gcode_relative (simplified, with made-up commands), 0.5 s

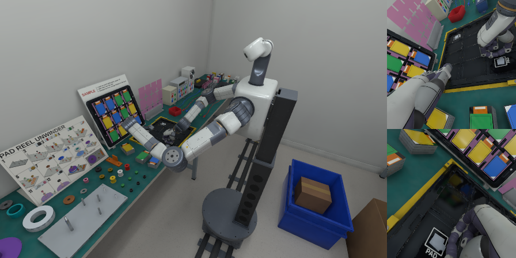R 528 101 11, 2 0 -100, 100 2 2, 0, tips 18 39 106, 19 51 108, 7 44 66, -10 42 59, -22 41 54. L 595 306 130, 0 0 -100, -50 86 0, 28, tips 55 -104 74, 26 -139 102, 4 -154 102, -18 -145 97, -40 -124 84. Base. Camera -67 985 854, 35 -76 -55, -89 -45 6

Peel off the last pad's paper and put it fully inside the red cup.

T1 G91 G1 X-0.1 Y2.9 Z2.4 A0.0 B0.0 C12.4 S15.5
T1 M100 (thumb) -1.2 -16.1 2.2
T1 M100 (index) -2.0 20.3 1.5
T1 M100 (middle) -0.5 -0.1 2.0
T1 M100 (ring) 0.1 -2.3 4.7
T1 M100 (little) -0.1 -0.3 2.7
T2 G91 G1 X0.0 Y0.0 Z0.0 A0.0 B0.0 C0.0 S28.3
